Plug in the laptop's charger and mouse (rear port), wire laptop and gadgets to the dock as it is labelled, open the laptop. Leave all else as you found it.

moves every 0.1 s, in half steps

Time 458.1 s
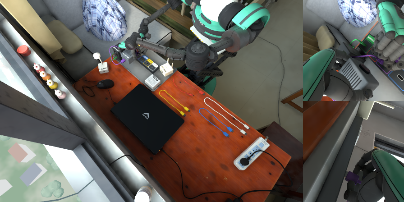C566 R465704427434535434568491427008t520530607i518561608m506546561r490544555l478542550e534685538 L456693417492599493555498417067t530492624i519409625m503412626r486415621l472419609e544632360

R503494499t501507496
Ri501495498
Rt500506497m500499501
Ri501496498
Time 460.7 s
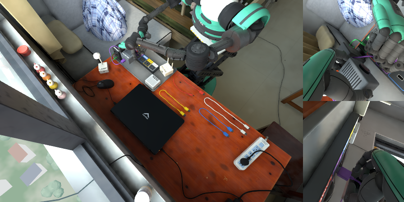C566 R464700426433534434568494427013t517527607i517567608m506543574r490540566l479540559e531684539 L456693417492599493555498417067t530492624i519409625m503412626r486415621l472419609e544632360

R500500500t500505500i500495500
hold
Ri501495500
Rt500502500i501495500
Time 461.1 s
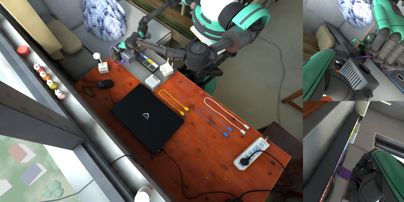C566 R464700426433534434568494427005t517532607i518561608m507543574r490540566l479539559e531684539 L456693417492599493555498417067t530492624i519409625m503412626r486415621l472419609e544632360

Ri501495500
Rt500502500i500495500
Rt500503500i500495500
Rt500503500i500495500
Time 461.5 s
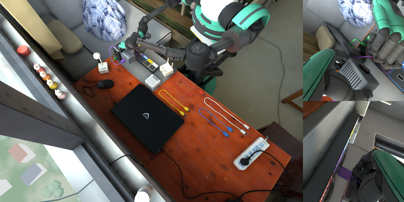C566 R464700426433534434568494427000t517535607i519555608m507543574r490540566l479539559e531684539 L456693417492599493555498417067t530492624i519409625m503412626r486415621l472419609e544632360

Rt500504500i501495500
Rt500501499
Rt501502498i501497498m500500499r500500499
Rt501506497i501494496m500500497r500500497l500501498
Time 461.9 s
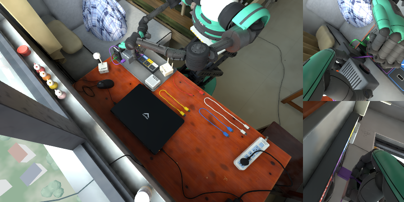C566 R464700426433534434568494427000t518535607i519552608m507543574r490540566l479539559e531684539 L456693417492599493555498417067t530492624i519409625m503412626r486415621l472419609e544632360

Rt501508496i501492495l501500497
Rt501508496m500500497r500500497l501500497
Rm500500497r500500497l501500498
Rm500500497r500500497l500500498
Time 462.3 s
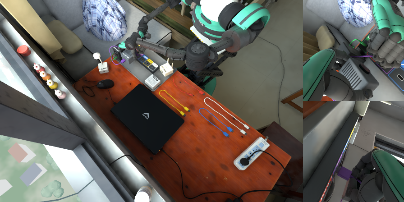C566 R464700426433534434568494427000t518536606i519552608m507544570r490540562l479539556e531684539 L456693417492599493555498417067t530492624i519409625m503412626r486415621l472419609e544632360

Rt501508496m500500497r500500497l500500498
Rm500500497r500500497l500500498
Ri502492495m500500497l500501498
R503502499m500500497r500501497l500501498
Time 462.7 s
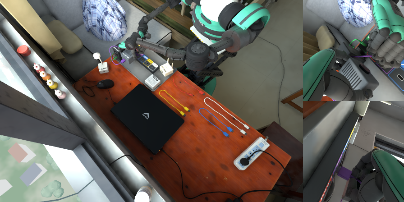C566 R464700426433534434568494427000t518536606i519552608m507544566r490540559l479540553e531684539 L456693417492599493555498417067t530492624i519409625m503412626r486415621l472419609e544632360

R503504499m500500497
R504504499
R504506499m500501498r500501499l500501499
R504508499
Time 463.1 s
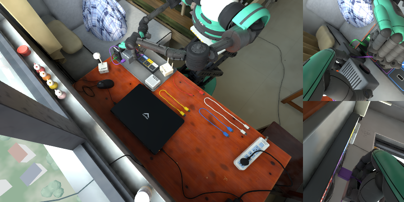C566 R465700426433534434568494427000t517537606i519552608m507544563r490541557l478541552e531684539 L456693417492599493555498417067t530492624i519409625m503412626r486415621l472419609e544632360

R504510499
R504510499r499501499l500501499
R503512499
hold
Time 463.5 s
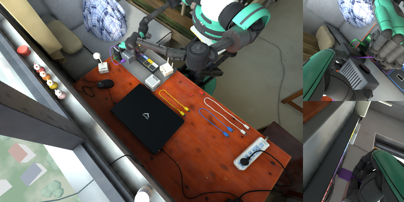C566 R465700426433534434568494427000t516537605i519552608m507545563r490542556l478542551e532684539 L457693417492599493555498417067t530492624i519409625m503412626r486415621l472419609e544632360

hold
hold
hold
R500514500
R500516500
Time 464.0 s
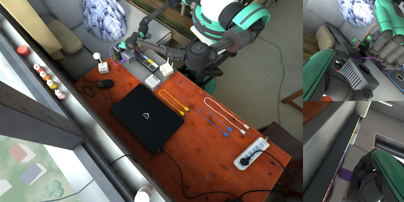C566 R465701426433534434568494427000t516537605i519552608m507545563r490542556l478542551e532684539 L457693417492599493555498417067t530492624i519409625m503412626r486415621l472419609e544632360

R499518502
R499518502
R499520502
R497522501
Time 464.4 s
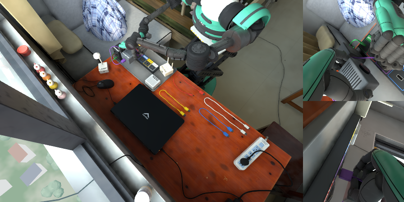C566 R465701426433534434568494427000t515538605i519552608m507545563r490542556l478542551e532684539 L457693417492599493555498417067t530492624i519409625m503412626r486415621l472419609e544632360

R497524501
R497526503
R497526503
hold
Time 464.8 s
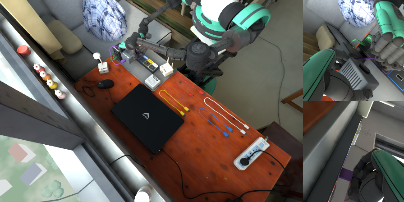C566 R465702426433534434568494427000t516538605i519553608m507545563r490542556l478542551e532685538 L457693417492599493555498417067t530492624i519409625m503412626r486415621l472419609e544632360

R499520502
Re499498502
hold
hold
R499510504r500501500
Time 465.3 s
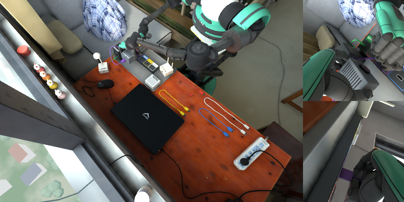C566 R465702426433534434568494427000t516538605i519553608m507545563r490542556l478542551e531684539 L457693417492599493555498417067t530492624i519409625m503412626r486415621l472419609e544632360

R499504504t503502499i501497497m500500503r500500502l500499501
R499502502502500501500t502495501i499507499m500498507r500498506l501498505
Rt501489502i498514500m499500508r500498505l501498506
Rt501488503i498514501m499500506r500499507l501498507
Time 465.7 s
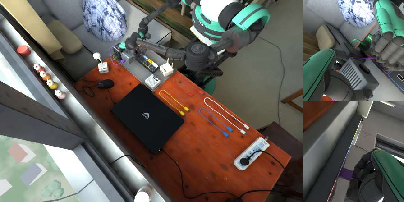C566 R465702426433535435568495427003t516534605i518559607m507543569r490541561l478540555e531683539 L456693417492599493555498417067t530492624i519409625m503412626r486415621l472419609e544632360

Rt501489503i498512501m500501504
Rt500497500i499504500m500500502r500500504
Ri500500499m500500503
R501498503i500498500
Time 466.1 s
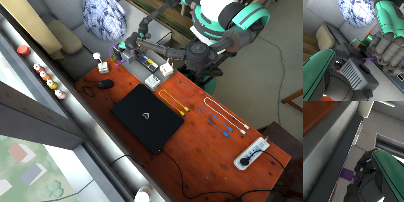C566 R465702426433535435568495427017t517525607i517569608m506544573r490541566l479539559e531684539 L456693417492599493555498417067t530492624i519409625m503412626r486415621l472419609e544632360

R510488514499502496500t500501499 L500490500
R519478527499506489500i500499500 L499480497
R518478529500514479500 L499472497
R509480526500518473500 L499476497
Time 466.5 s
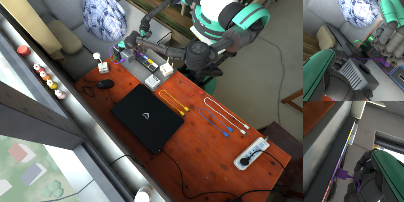C566 R467699431433540438564489424015t517526606i517568608m506544574r490541566l479539559e533679544 L456690416492599493555498417067t530492624i519409625m503412626r486415621l472419609e544631360

R502482521499520468500 L497488497
R497486518499520468500 L497502497
R495488515499520468500 L496514499
R495488515499522468500 L497522497
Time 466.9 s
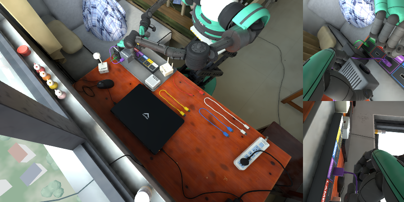C566 R467697435435556448548477416015t517526606i517568608m506544574r490541566l479539559e532673549 L455690416492599493555498417067t530492624i519409625m503412626r486415621l472419609e544631361

R493490517501522469500 L499524497
R491490514501520469500 L499522497
R491492514499520468500 L498520499
R491492514499522468500 L500518500
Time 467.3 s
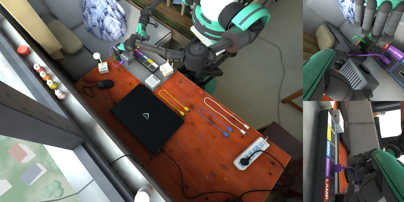C566 R465696439443570457529468410015t517526606i517568608m506544574r490541566l479539559e530671550 L455695415492599493555498417067t530492624i519409625m503412626r486415621l472419609e544634361

R490492513499522468500 L502516501
R490490513499522468500 L500514500
R490492513499520468500 L500510500
R490492513499520468500 L502502501
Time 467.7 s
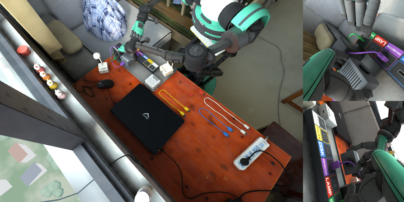C566 R463694442454582465507464407015t517526606i517568608m506544574r490541566l479539559e529672549 L454699415492599493555498417067t530492624i519409625m503412626r486415621l472419609e544636362

R489492515501520469500
R489492515501522469500
R488492513499522468500
R488492513499520468500
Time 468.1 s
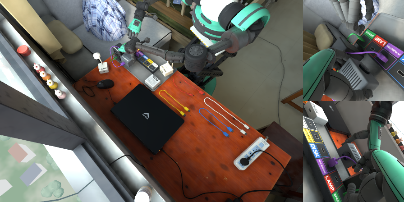C566 R461694445470591472484466407015t517526606i517568608m506544574r490541566l479539559e526672547 L455699415492599493555498417067t530492624i519409625m503412626r486415621l472419609e544636362

R489494515499520468500
R489494515501520469500
R489492515501520469500
R487492515499520468500
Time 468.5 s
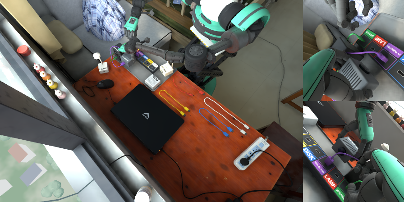C566 R459693448488596476463473411015t517526606i517568608m506544574r490541566l479539559e522671546 L455699415492599493555498417067t530492624i519409625m503412626r486415621l472419609e544636362

R487494515499522468500
R489494515501520469500
R489494515501520469500
R487494515499520468500
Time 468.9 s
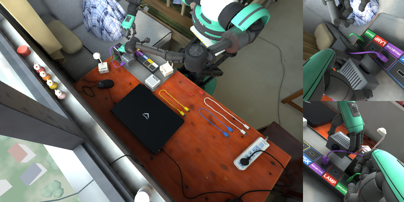C566 R458692451505597476447482417015t517526606i517568608m506544574r490541566l479539559e518669546 L455699415492599493555498417067t530492624i519409625m503412626r486415621l472419609e544636362

R489496515499520468500
R489496515501520471500e485496493
R490496513501518475500
R493496508500512481500
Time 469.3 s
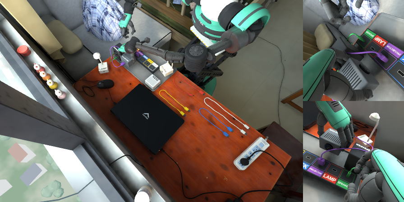C566 R455691454524594474432497427015t517526606i517568608m506544574r490541566l479539559e515668544 L455699415492599493555498417067t530492624i519409625m503412626r486415621l472419609e544636362

R498498506
R501498503501502498500
hold
hold
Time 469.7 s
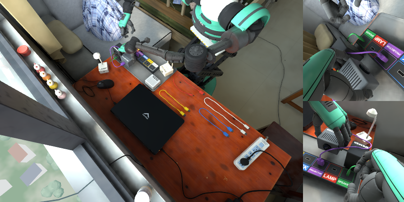C566 R455690455527593474430500429015t517526606i517568608m506544574r490541566l479539559e514667544 L455699415492599493555498417067t530492624i519409625m503412626r486415621l472419609e544636362

R500500500 L506506502
L510514503497502501500e501500496
L510526503e501504498
L508528502500502500500e500510500
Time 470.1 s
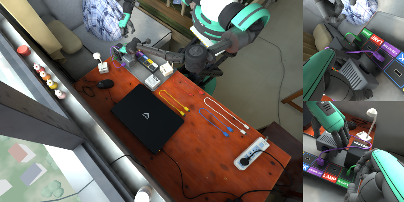C566 R455691455527593474430500429015t517526606i517568608m506544574r490541566l479539559e514668544 L456702416492599492555498416067t530492624i519409625m503412626r486415621l472419609e544637361

L506528502500502500500e501514503
L502520501e499512504
L500514500e499508504
L503512499e499508502
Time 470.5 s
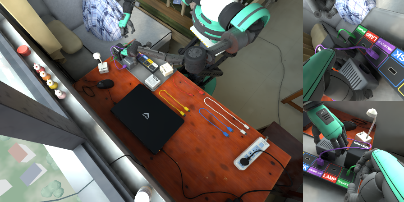C566 R455690455527593474430500429015t517526606i517568608m506544574r490541566l479539559e514667544 L456707416492599492554498416067t530492624i519409625m503412626r486415621l472419609e544640362

L501508498e499504502
L500506500
L502506501
L502508501
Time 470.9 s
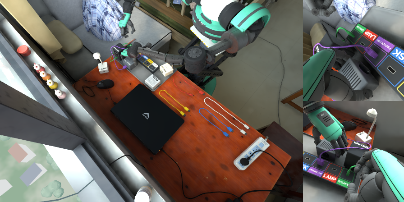C566 R455690455527593474430500429015t517526606i517568608m506544574r490541566l479539559e514667544 L456709416492599492554498416067t530492624i519409625m503412626r486415621l472419609e544640362

hold
hold
L500498500
hold
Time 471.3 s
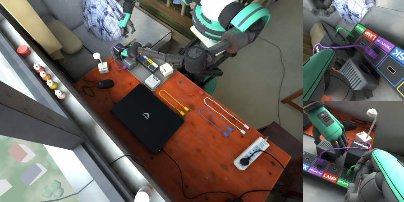C566 R455691455527593474430500429015t517526606i517568608m506544574r490541566l479539559e514667544 L457709416492599492554497416067t530492624i519409625m503412626r486415621l472419609e544640363

hold
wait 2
L502496501
hold
hold
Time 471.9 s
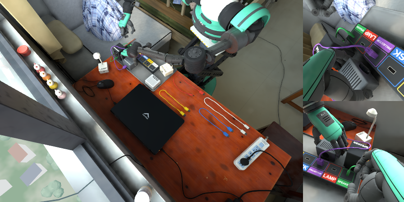C566 R455691455527593474430500429015t517526606i517568608m506544574r490541566l479539559e514667544 L456709416492599492554498416067t530492624i519409625m503412626r486415621l472419609e544640362

hold
L500500500t496446482i501535495m501520496r502507500
Lt497478498i501514500m501508499r501503500l500501500
L500498500t500501500i500499500m500499500r500499500l500499500
Lt499501500i500499500l500498500
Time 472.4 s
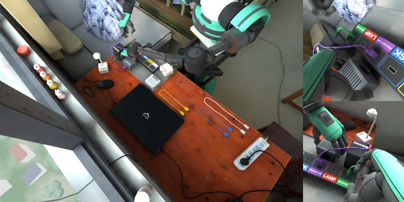C566 R455691455527593474430500429015t517526606i517568608m506544574r490541566l479539559e514667544 L456709416492599492554498416069t531494624i519408625m503411626r486415622l472418609e544640363

Lt499501500i500498500m500498500r500498500l500498500
Lt500501500i500498500m500498500r500497500l500497500
Lt498503500i500495500m500495500r500495500l500494500
Lt491510500i501491501m501490500r501490500l500491499
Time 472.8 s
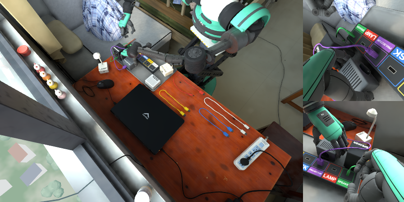C566 R455690455527593474430500429015t517526606i517568608m506544574r490541566l479539559e514667544 L456709416492599492554498416074t531496624i519406625m503409626r486412622l472415609e544640362

Lt489511500m501488499r501489500l501490497
Lt489506500i501495500m501493499r501493500l500492497
Lt493500500i501500500m500499499r501498500l500495498
Li501502500m500503500
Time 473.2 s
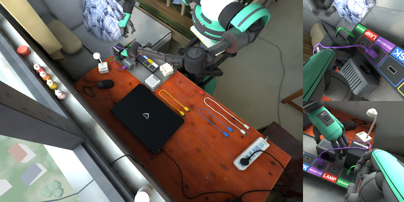C566 R455691455527593474430500429015t517526606i517568608m506544574r490541566l479539559e514667544 L456709416492599492554498416093t518506624i520397625m504398625r487402622l472403606e544640362

Lt498498500i501504500m500504500
Li500503500
Lt499500500i500503500
hold
hold
